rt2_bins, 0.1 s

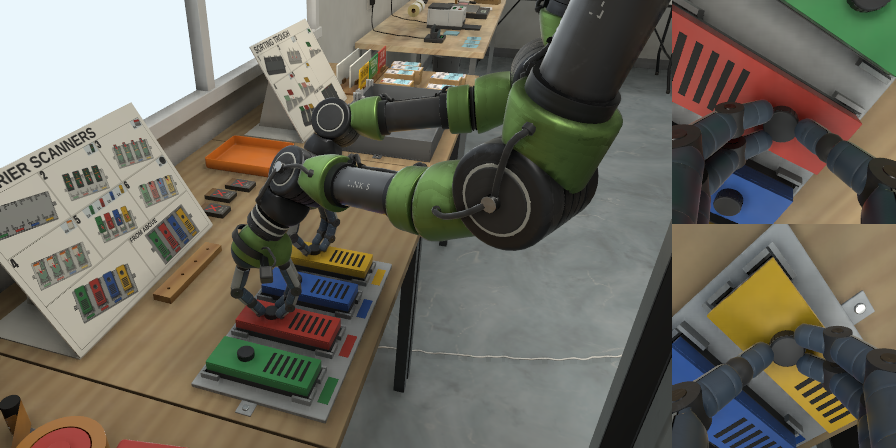R 496 -136 55, -4 -2 -100, -53 -85 4, 14, tips 0 -16 145, 12 15 146, -12 16 147. L 496 56 54, -5 -1 -100, 90 43 -4, 14, tips 0 16 145, 12 -16 146, -12 -15 146. Base. Camera 173 670 623, 28 -81 -52, -95 -32 0

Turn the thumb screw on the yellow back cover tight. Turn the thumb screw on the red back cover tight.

0 128 128 128 128 128 122 254 128 128 128 128 128 128 128 128 128 128 128 128 128 128 121 254 128 128 128 128 128 128 128 128 128 128 128 128
